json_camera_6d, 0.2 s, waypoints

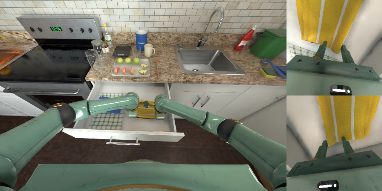R 100 139 676, 1 48 88, -1 -88 48, 46. L -63 125 685, 0 47 88, 0 88 -47, 46. Base. Head 0 52. Camera 681, 0 -62 -79
{"right": {"position": [0.100, 0.139, 0.676], "rotation": [-1.000, 0.012, 0.004, -0.009, -0.877, 0.481], "gripper": 0.046}, "left": {"position": [-0.063, 0.125, 0.685], "rotation": [1.000, -0.002, 0.000, 0.002, 0.881, -0.474], "gripper": 0.046}, "base": [0.000, 0.000, 0.000], "head": [0.002, 0.908]}

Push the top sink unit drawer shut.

{"right": {"position": [0.099, 0.140, 0.668], "rotation": [-1.000, 0.012, 0.003, -0.009, -0.850, 0.527], "gripper": 0.046}, "left": {"position": [-0.063, 0.127, 0.677], "rotation": [1.000, -0.002, 0.000, 0.002, 0.850, -0.527], "gripper": 0.046}, "base": [0.000, 0.000, 0.000], "head": [0.001, 0.908]}
